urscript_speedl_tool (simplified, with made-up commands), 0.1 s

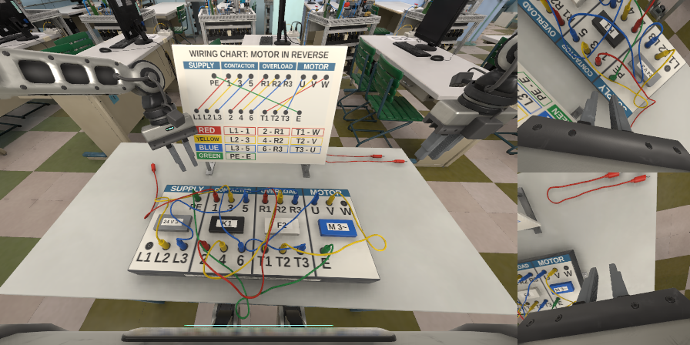R 400 282 295, 0 100 0, 100 0 0, 21. L -192 345 320, 21 94 -27, -84 3 -55, 21. Base. Head 0 50. Camera 497, 0 77 64, 100 0 0

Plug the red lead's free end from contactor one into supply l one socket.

right: speedl(in_tool([0.000, 0.000, 0.000, 0.00, 0.00, 0.00]), a=5)
right: rq_move(205)
left: speedl(in_tool([-0.198, 0.132, -0.062, -0.01, -1.11, 0.08]), a=5)
left: rq_move(205)
set_base([0.000, 0.000, 0.00])
set_head([0.00, 0.00])
